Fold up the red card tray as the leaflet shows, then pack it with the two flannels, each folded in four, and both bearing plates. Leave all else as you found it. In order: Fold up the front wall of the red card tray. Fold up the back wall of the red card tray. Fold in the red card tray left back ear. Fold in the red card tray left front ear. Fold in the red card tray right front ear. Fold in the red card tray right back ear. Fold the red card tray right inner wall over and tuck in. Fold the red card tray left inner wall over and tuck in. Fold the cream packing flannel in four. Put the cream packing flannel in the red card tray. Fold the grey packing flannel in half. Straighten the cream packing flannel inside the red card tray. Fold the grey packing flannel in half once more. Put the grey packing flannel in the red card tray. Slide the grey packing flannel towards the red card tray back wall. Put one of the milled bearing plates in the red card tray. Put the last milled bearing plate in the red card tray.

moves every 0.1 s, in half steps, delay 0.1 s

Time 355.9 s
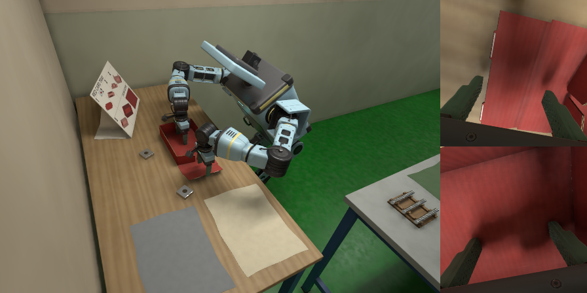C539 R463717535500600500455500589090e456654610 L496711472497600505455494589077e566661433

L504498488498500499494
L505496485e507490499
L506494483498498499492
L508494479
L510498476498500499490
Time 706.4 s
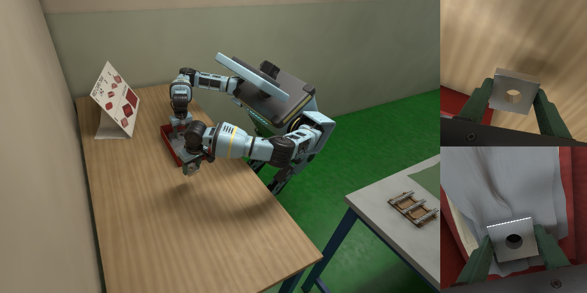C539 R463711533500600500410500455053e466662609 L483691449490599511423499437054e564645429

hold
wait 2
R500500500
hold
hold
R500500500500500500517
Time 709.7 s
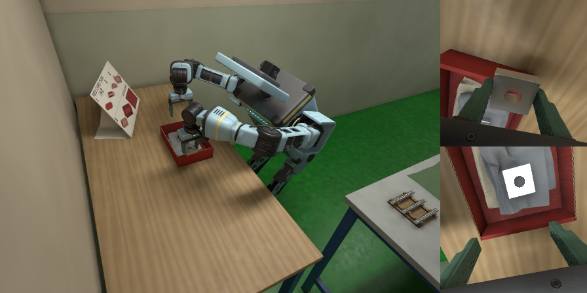C539 R462684551500600500410500456092e471653625 L479690484492599513414500449054e552643443

R496484557 L487504561500506500500e478494538
R496486557501500498503 L488506559500506500500
R498486558 L488506554500504500500
R497488555500500500503 L488508552500504500500
R497488553 L488512552
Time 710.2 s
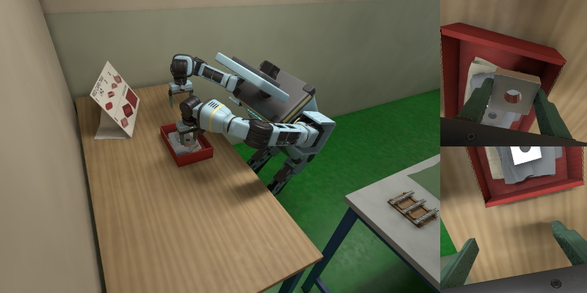C539 R461680567501600500410500456101e476655637 L476692500493599514411500454054e546643454

R498488551502500501503 L486518551500502500500
R500490548e524500537 L486524546500502500500
R499492545 L489528538
R500492543 L493528529500502500500
R500494540500502500504 L495528518
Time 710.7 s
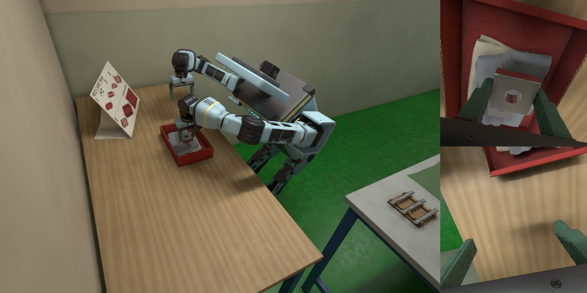C539 R461677580500600500410500456104e482656646 L472698512493599514411500455054e541646462

R499494538e521500526 L498528511
R499494535e522492524 L499528504
R499494531e520492520 L501524503
R500496526e516494515 L499522502
R500498522e516494515 L499518502
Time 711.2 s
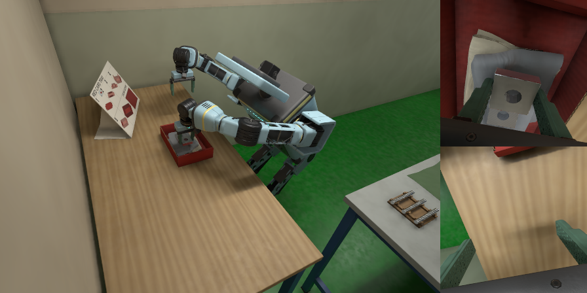C539 R461676590500600500410500457108e488655653 L472705514493599514410500456054e539650463

R501498517e513498513 L500512500
R502498511e507500507 L501506498
hold
R500500500
hold
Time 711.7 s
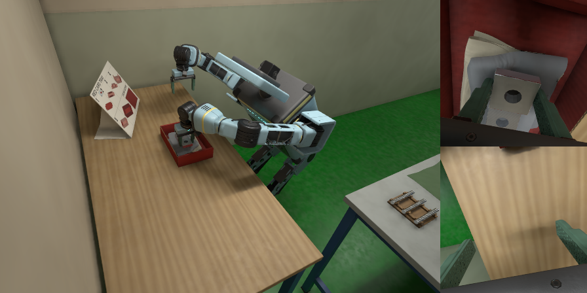C539 R461675593500600500410500457108e490655655 L472708514493599514410500456054e539651463

hold
L500502500
L500504500
L500506500
L500506500
L500506500
L500506500
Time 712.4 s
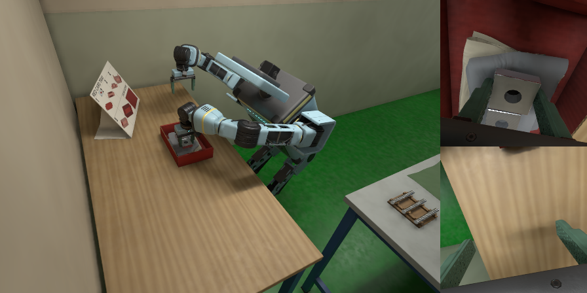C539 R461675593500600500410500457108e490655655 L472709514493599514410500456054e539651463

L500506500
L500508500
L502508501
L502506501
L500506500
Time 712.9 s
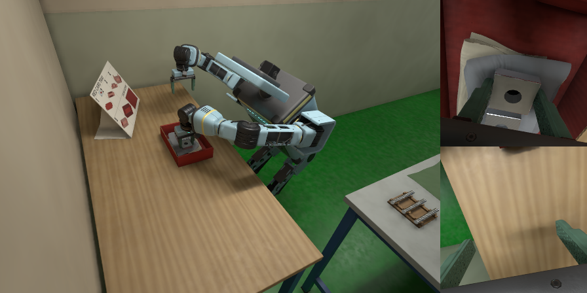C539 R461675593500600500410500457108e490655655 L472711514493599514410500456054e539653462

L500506500
L500506500
L500506500
hold
hold
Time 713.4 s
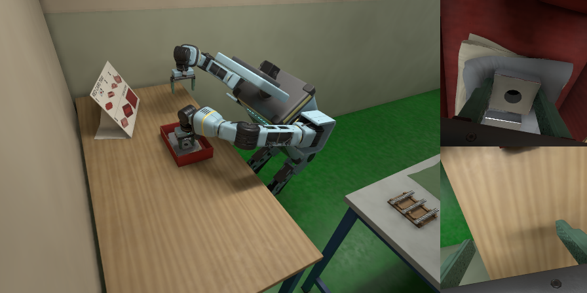C539 R461675593500600500410500457108e490655655 L472713514493599514410500456054e539654462

hold
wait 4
L500502500
L500504500500500500517
hold
hold
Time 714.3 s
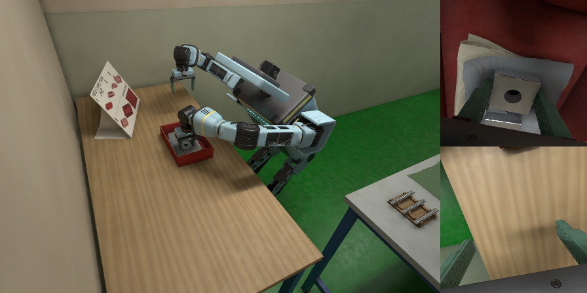C539 R461675593500600500410500457108e490655655 L472713514493599514410500456068e539654462

hold
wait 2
L500498500
L500496500
L500492500
L500486500
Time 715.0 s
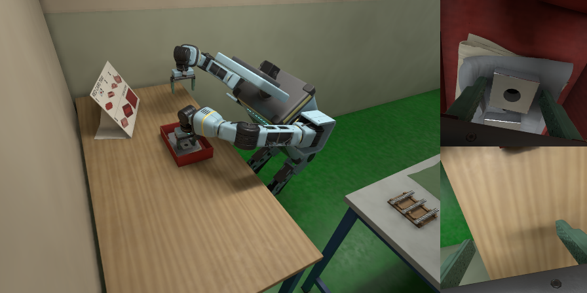C539 R461675593500600500410500457108e490655655 L472713514493599514410500456071e539654462

L500478500
L501472498
L501468498
L501464496501500503500
L502460494499500502504
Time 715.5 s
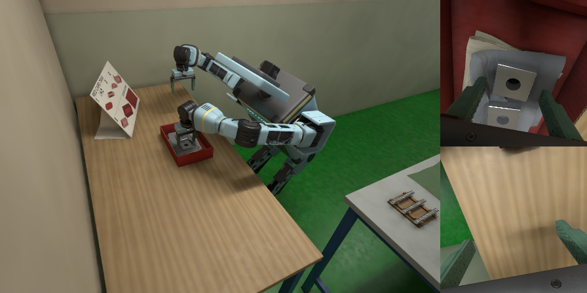C539 R461675593500600500410500457108e490655655 L472706514493599514410500456071e540651463

L507458490500500500500
L510456488500500500508
L517452478
L523452469500500500513
L529456464e526472464
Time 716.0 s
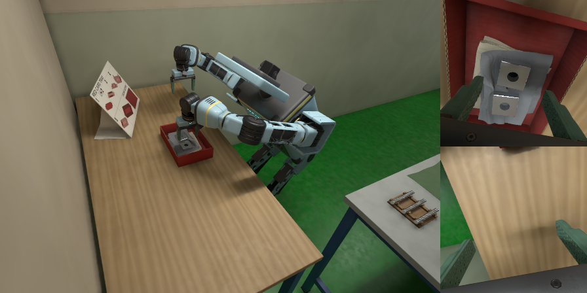C539 R461675593500600500410500457108e490655655 L475693510492599514410499456083e542644459

L532464459501500498504e531472460
L537470455
L539474451498500499504
L541478448495500497500
L546480444495500497503
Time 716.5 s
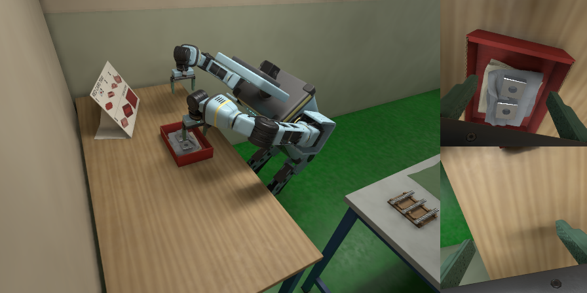C539 R461675593500600500410500457108e490655655 L485684497493599513410499456092e551638448

L548482441495500497500
L549484439493500496504
L551486440493500496500
L550488442495500497500
L549488444495500497500e550490464
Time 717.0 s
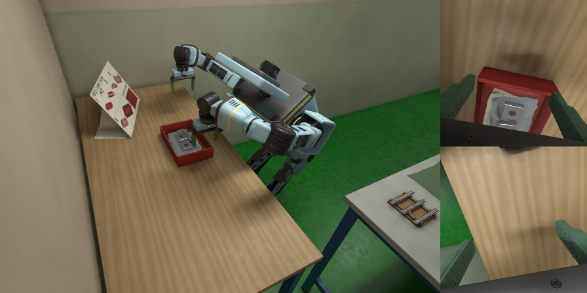C539 R461675593500600500410500457108e490655655 L498680481496600508410499456099e563635435

L546490444495500497505e550488468
L546490449
L545492450497500498500
L543494452497500498500
L541492455497500498504
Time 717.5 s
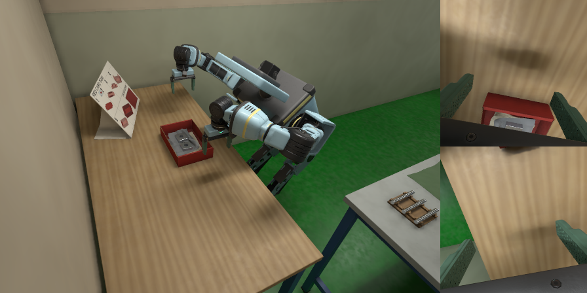C539 R461675593500600500410500457108e490655655 L512677465497600504410499456104e579634424

L538492460497500498500
L534494463497500498500
L533496464
L531498468498500499500
L526498472e531498489
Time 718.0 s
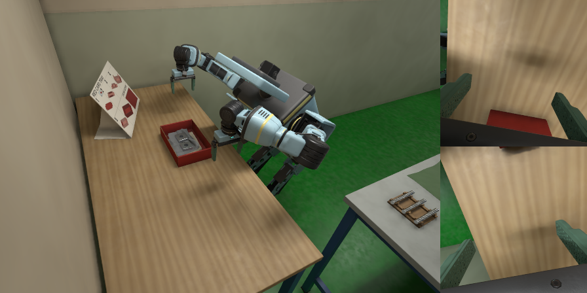C539 R461675593500600500410500457108e490655655 L520676455498600502410499456108e588635419

L523498477498500499500
L520498480
L515500484498500499500
L508500491
hold
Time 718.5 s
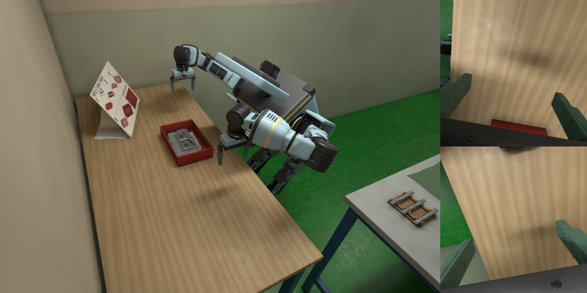C539 R461675593500600500410500457108e490655655 L526675450499600500410499456108e595636416

hold
hold
hold
hold
hold
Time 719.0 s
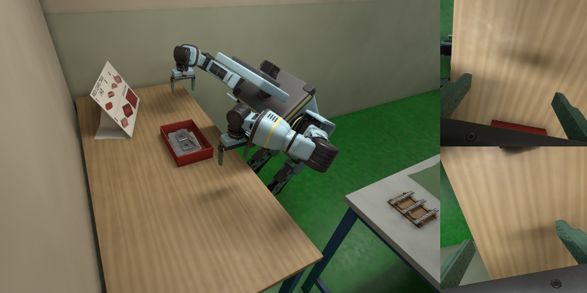C539 R461675593500600500410500457108e490655655 L526675450499600500410499456108e595636416

hold
hold
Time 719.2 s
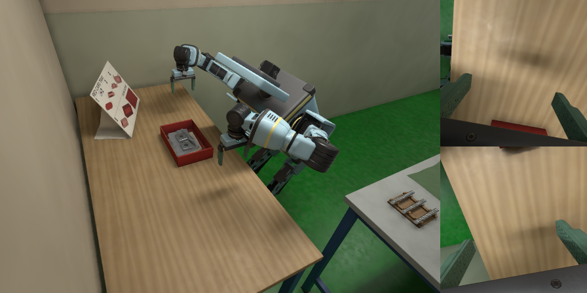C539 R461675593500600500410500457108e490655655 L526675450499600500410499456108e595636416

hold
hold
hold
hold
hold
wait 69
done
